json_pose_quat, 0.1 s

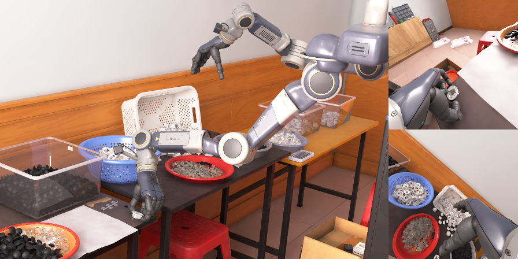R 578 25 364, 0 0 -100, 100 0 0, 96, tips 15 -12 123, 21 106 124, 4 106 125, -13 107 122, -28 104 102. L 481 475 1, 11 31 -94, 94 -35 -1, 26, tips 16 -18 107, 17 -75 108, 6 -44 74, -10 -40 66, -22 -39 60. Camera -501 1616 717, 55 -79 -28, -81 -59 7
{"right": {"position": [0.578, 0.025, 0.364], "rotation": [0.000, -0.707, -0.707, 0.001], "gripper": 0.096, "thumb": [0.015, -0.012, 0.123], "index": [0.021, 0.106, 0.124], "middle": [0.004, 0.106, 0.125], "ring": [-0.013, 0.107, 0.122], "little": [-0.028, 0.104, 0.102]}, "left": {"position": [0.481, 0.475, 0.001], "rotation": [0.100, -0.809, -0.563, -0.136], "gripper": 0.026, "thumb": [0.016, -0.018, 0.107], "index": [0.017, -0.075, 0.108], "middle": [0.006, -0.044, 0.074], "ring": [-0.010, -0.040, 0.066], "little": [-0.022, -0.039, 0.060]}}

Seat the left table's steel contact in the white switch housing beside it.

{"right": {"position": [0.577, 0.025, 0.364]}, "left": {"position": [0.482, 0.475, -0.001], "rotation": [0.099, -0.809, -0.563, -0.137], "gripper": 0.027, "middle": [0.006, -0.044, 0.073]}}
